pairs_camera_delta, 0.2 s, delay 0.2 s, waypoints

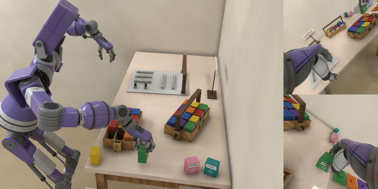R 6 249 1419, 0 85 53, 97 12 -19, 34, tips 15 22 124, 24 72 125, 7 72 125, -10 43 56. L -225 -226 1955, 0 85 53, -92 -21 34, 54, tips 15 -12 124, 24 -81 125, 6 -81 125, -10 -40 66. Base. Camera 1064, 0 -85 -53

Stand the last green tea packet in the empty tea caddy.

R: position x=+0 y=+0 z=+1 rotation rx=-0.1 ry=+0.0 rz=+0.0 grip=-14 thumb thumb_x=+2 thumb_y=+18 thumb_z=-4 index index_x=-1 index_y=-10 index_z=-2 middle middle_x=+0 middle_y=-9 middle_z=-3 ring ring_x=+0 ring_y=+0 ring_z=+0 | L: position x=+1 y=+0 z=+1 rotation rx=+0.0 ry=-0.1 rz=+0.0 thumb thumb_x=+0 thumb_y=+0 thumb_z=+0 index index_x=+0 index_y=+0 index_z=+0 middle middle_x=+0 middle_y=+0 middle_z=+0 ring ring_x=+0 ring_y=+0 ring_z=+0 | base forward=+8 left=+49 turn_left=-8.6
